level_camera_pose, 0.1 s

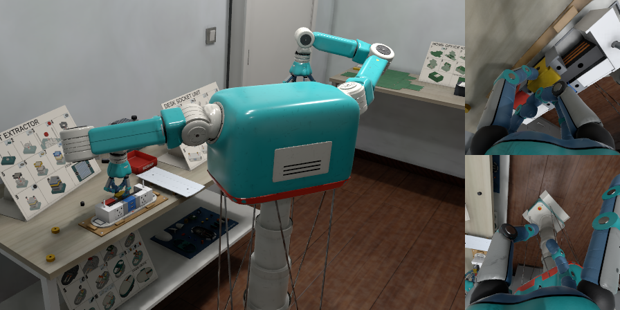R 281 553 1819, 0 100 0, 41 0 -91, 19, tips 0 -16 123, 93 0 111, 0 16 123, -96 0 108. L -358 844 1498, 0 100 1, 58 0 81, 0, tips 0 -18 98, 17 0 124, 0 -19 87, -16 0 124. Base. Camera 912, 2 41 91, 100 -4 0
R570638705500600500541500409019t500500500i500500500m500500500r500500500 L411711625500600501558500581000t500500500i500500500m500500500r500500500 B500500500

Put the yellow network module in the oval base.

Ri503500497 L410711625t500496492i492500497m500500504r507500497
